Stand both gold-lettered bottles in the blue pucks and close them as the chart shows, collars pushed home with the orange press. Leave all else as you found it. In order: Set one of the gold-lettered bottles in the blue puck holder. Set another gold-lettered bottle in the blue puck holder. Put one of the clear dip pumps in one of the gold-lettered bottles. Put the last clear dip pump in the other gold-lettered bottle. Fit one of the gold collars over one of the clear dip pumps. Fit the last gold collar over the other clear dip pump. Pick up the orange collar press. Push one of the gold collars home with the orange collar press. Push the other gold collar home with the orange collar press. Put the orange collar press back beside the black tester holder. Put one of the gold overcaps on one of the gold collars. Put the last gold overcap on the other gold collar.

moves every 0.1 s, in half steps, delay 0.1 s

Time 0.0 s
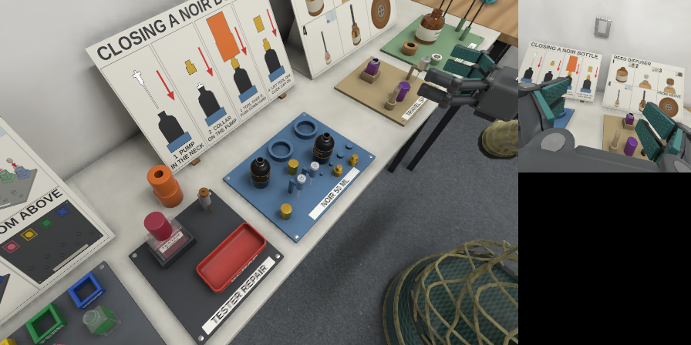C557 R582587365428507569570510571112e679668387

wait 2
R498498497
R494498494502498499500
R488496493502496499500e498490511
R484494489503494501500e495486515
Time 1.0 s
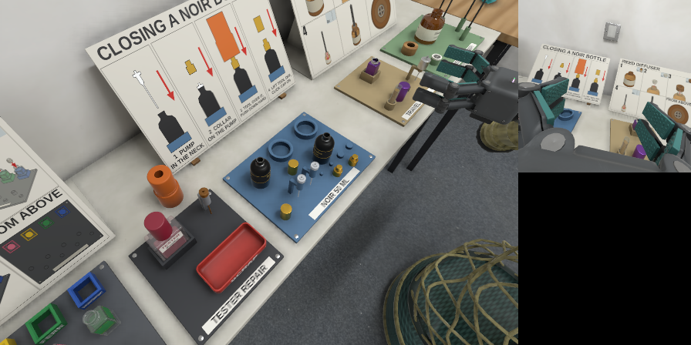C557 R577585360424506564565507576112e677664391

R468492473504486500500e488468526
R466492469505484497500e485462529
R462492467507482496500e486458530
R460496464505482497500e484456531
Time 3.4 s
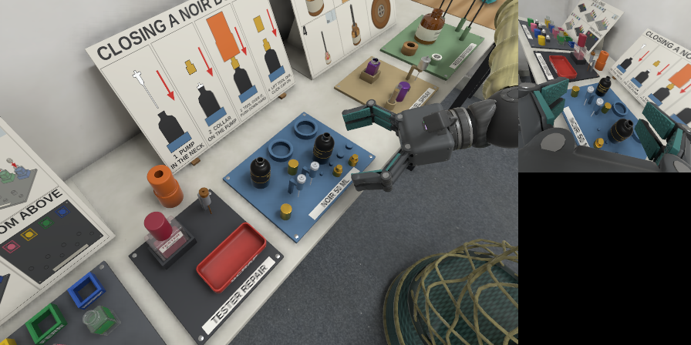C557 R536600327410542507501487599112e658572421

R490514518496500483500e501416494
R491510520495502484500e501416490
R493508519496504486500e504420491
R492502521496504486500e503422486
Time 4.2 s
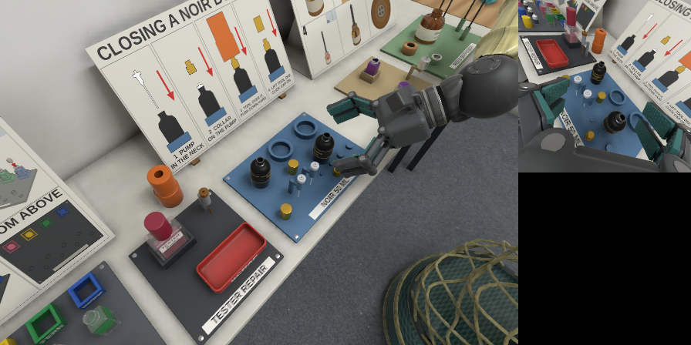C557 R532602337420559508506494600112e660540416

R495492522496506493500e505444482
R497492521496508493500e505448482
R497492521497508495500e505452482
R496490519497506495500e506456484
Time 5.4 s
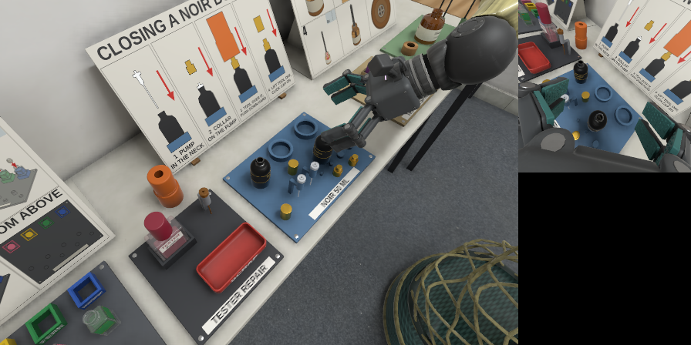C557 R531598346426566513517500599112e663519408

hold
R500500500
hold
R500500500500500500460
R500500500500500500460
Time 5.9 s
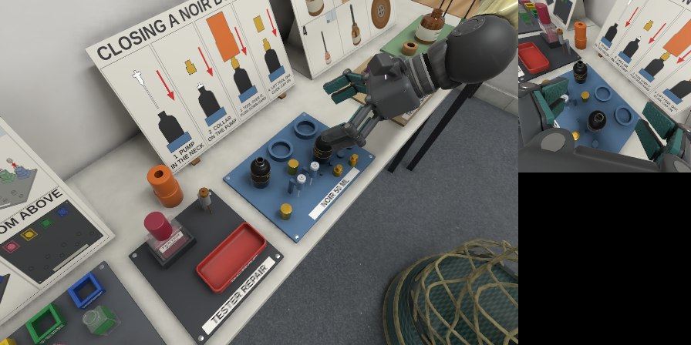C557 R531597346426566513517500599112e663519408

R500500500500500500460
R500500500500500500465
hold
hold
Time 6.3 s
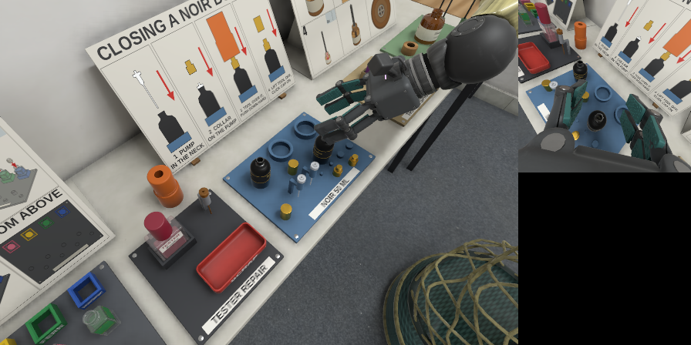C557 R531597347426566513517500599068e663519408

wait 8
R500512500
R503526501500500500497
R503542501
R504552502500502500491
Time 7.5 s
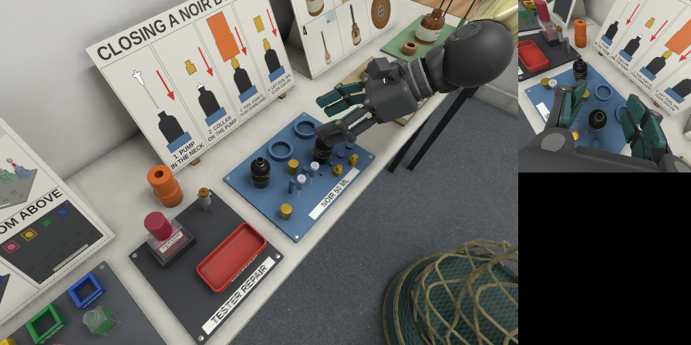C557 R531601347426566513517500599065e662522409

R503558501
R502556499501500502495
R502544499
R500532500
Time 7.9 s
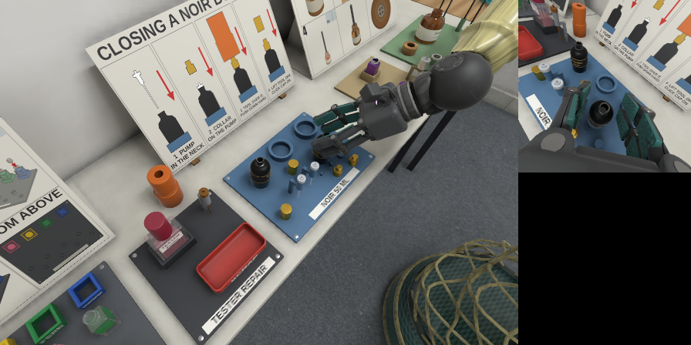C557 R531614347425565513517500599052e659530411

R500520500
R500512500
hold
hold
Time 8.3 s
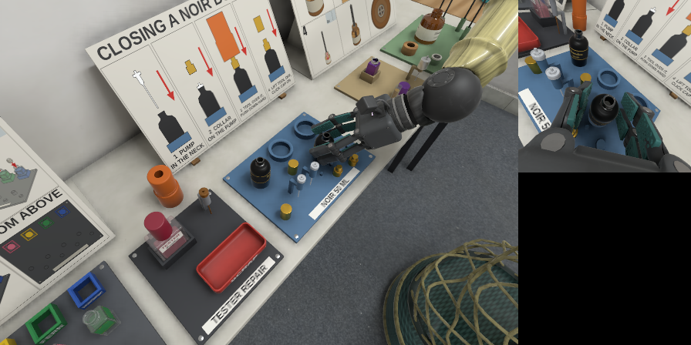C557 R531617347425565513517500599052e658533412

R500498500500500500479
hold
hold
hold
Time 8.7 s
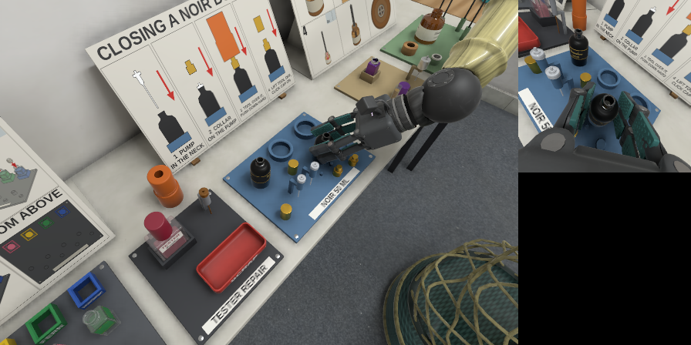C557 R531617347425565513517500599039e658533412

hold
hold
R500484500
R500468500
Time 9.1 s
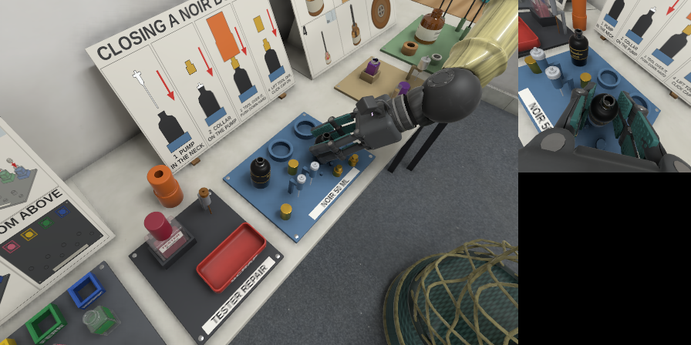C557 R531617347425565513517500599039e658532411

R500460504
R497464514500502500500
R490478533499504498500
R484490549500506500500
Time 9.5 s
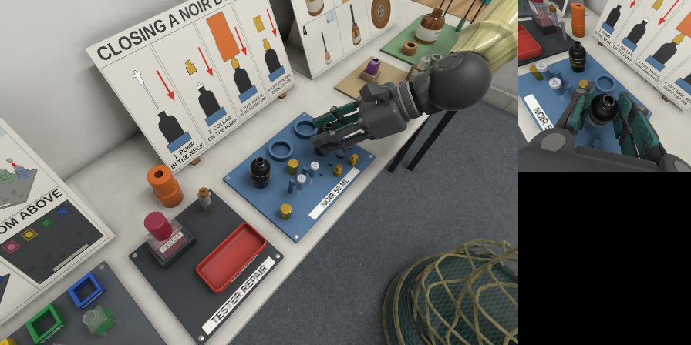C557 R531610348425565514518500598039e660527411

R477498564500508500500
R475500573500508500500
R481504562500508500500
R488510544
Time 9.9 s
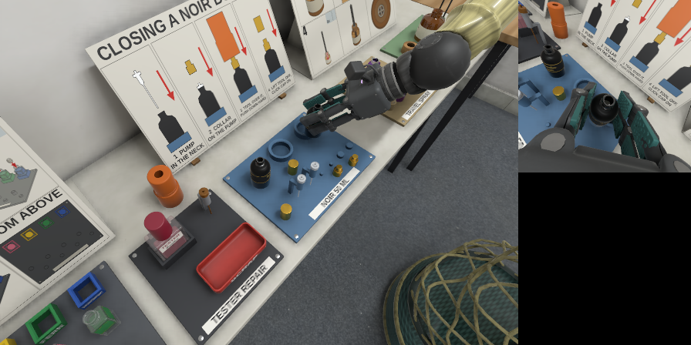C557 R526609361427566517523500597039e663528413

R494510520
R497508507
hold
R500502500500502500500
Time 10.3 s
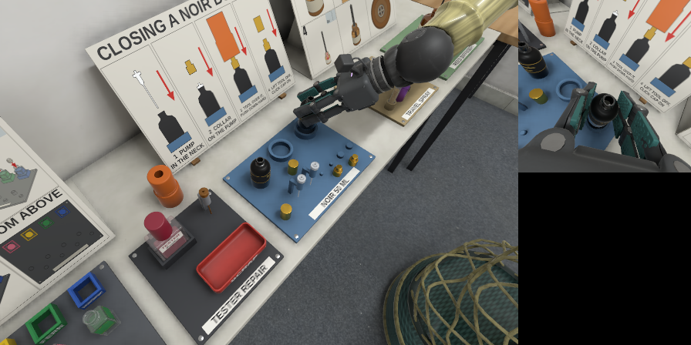C557 R525611367427566519525500597039e663530414

hold
hold
hold
hold
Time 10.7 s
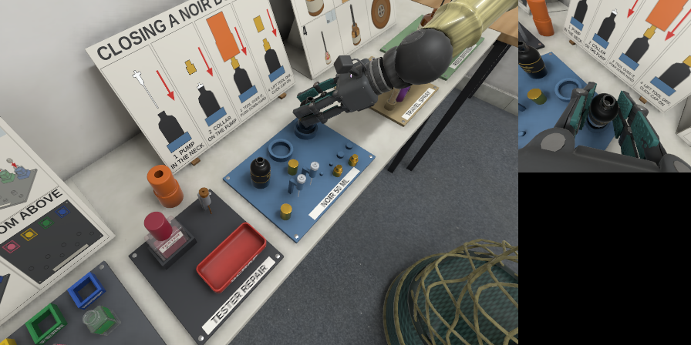C557 R525612368427566519526500597039e663530414

R502508499
R500518500
R501524502
R501522502
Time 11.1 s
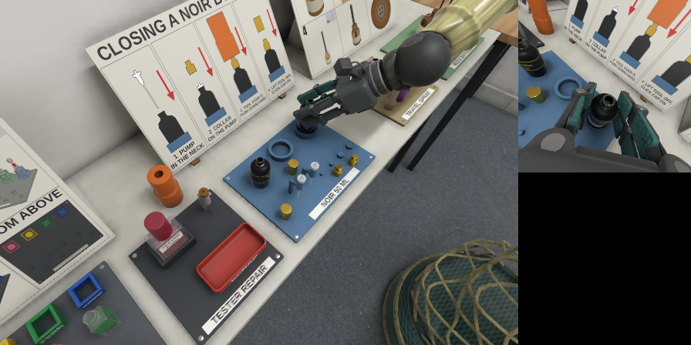C557 R525614368427566519526500597039e662532414

R502514499
R500508500
R500504500
hold
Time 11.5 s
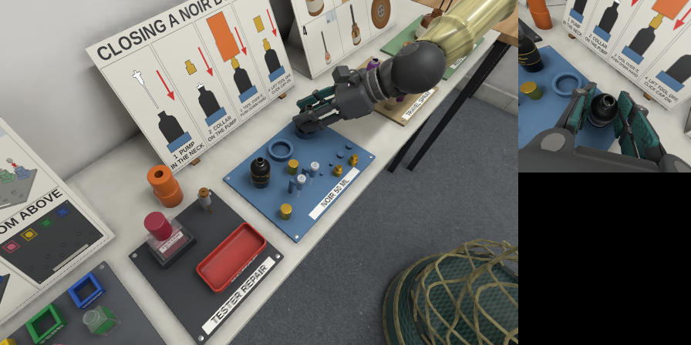C557 R525617368427566519526500597039e662534415

hold
R500500500500500500517
hold
hold
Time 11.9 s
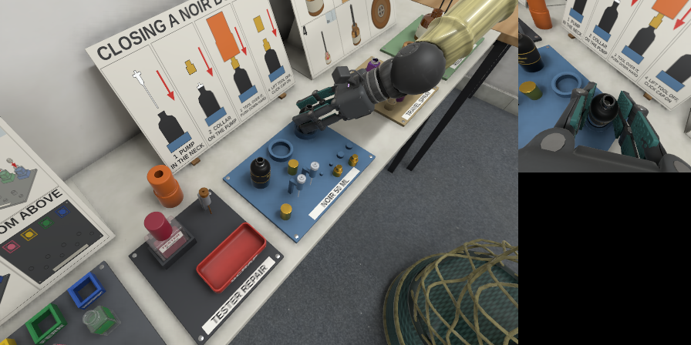C557 R525617368427565520526500597049e662534415

hold
hold
hold
hold
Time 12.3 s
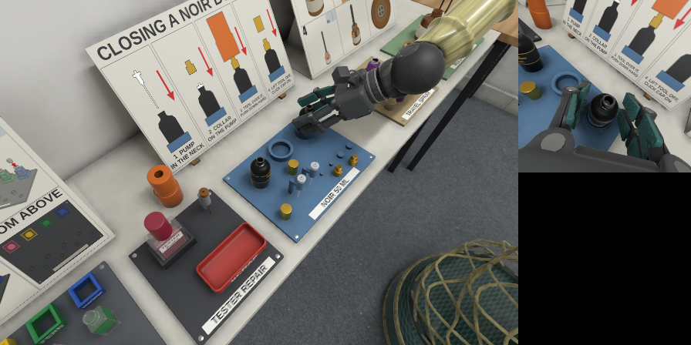C557 R525617368427565520526500597056e662534415

hold
R499486498
R499470498
R502452499
